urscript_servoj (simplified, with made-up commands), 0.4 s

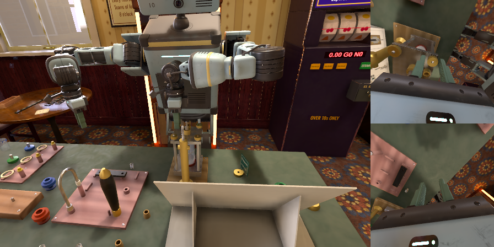R joints 139 88 -123 127 -92 86 79, 346 -418 961, 0 0 -100, -65 -76 0, 34. L joints 114 15 -95 116 91 -85 -165, 344 2 969, 0 0 -100, -100 -6 0, 34. Torso joints 454. Base. Camera 1042 137 1346, -87 -13 -47, -12 99 -5
right: servoj([2.4262, 1.5377, -2.1457, 2.2081, -1.6081, 1.4965, 1.3809])
right: rq_move(176)
left: servoj([1.9840, 0.2553, -1.6629, 2.0327, 1.5824, -1.4789, -2.8805])
left: rq_move(175)
set_torso([0.454])
set_base([0.000, 0.000, 0.0000])

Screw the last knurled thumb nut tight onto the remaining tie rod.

left: servoj([1.9861, 0.2548, -1.6652, 2.0318, 1.5825, -1.4754, -2.5940])
